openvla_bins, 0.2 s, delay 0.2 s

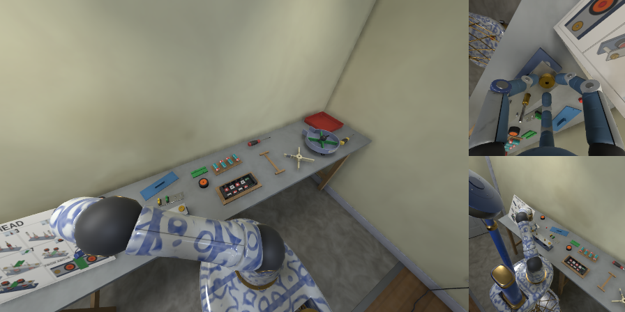R -472 326 651, 2 63 78, -65 -58 48, 33, tips 0 -24 146, 21 12 147, -21 12 146. Base. Camera 803, 0 -67 -74

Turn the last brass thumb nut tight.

128 128 128 127 76 61 61 128 128 128 128 128 128 128 128 128 128 128 128
